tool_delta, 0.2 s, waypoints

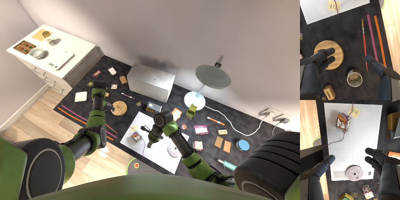R 12 844 189, -12 98 13, 38 -7 92, 74, tips 0 -46 145, 12 45 147, -12 44 146. L -310 905 375, 23 96 -15, -75 8 -65, 73, tips 0 45 145, 12 -45 147, -12 -45 147. Base. Head 0 62. Camera 1015, 0 88 47, 100 0 0

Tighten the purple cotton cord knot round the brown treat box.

R500501499500499501499t500500500i500500500m500500500 L500500500500500500501t500500500i500500499m500500499 B500500500
